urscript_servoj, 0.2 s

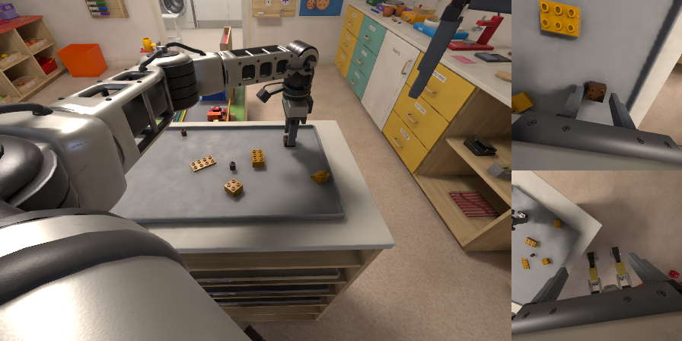R joints 125 10 -95 80 -56 97 -109, 403 8 317, 0 0 -100, 0 -100 0, 110. L joints 79 39 -82 60 -98 87 -27, 565 314 38, 0 0 -100, 74 67 0, 47. Torso joints 355. Base. Head 40 46. Camera 102 52 430, 53 45 -72, 64 -76 0
servoj([2.1803, 0.1753, -1.6531, 1.3958, -0.9832, 1.7011, -1.9068]) # right
rq_move(0) # right
servoj([1.3777, 0.6877, -1.4256, 1.0528, -1.7142, 1.5177, -0.4735]) # left
rq_move(145) # left
set_torso([0.355])
set_base([0.000, 0.000, 0.0000])
set_head([0.7010, 0.8001])

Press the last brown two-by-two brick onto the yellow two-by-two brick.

servoj([1.3549, 0.6848, -1.4297, 1.0491, -1.7207, 1.4911, -0.4731]) # left
set_base([0.000, 0.000, 0.0001])
set_head([0.6985, 0.8001])
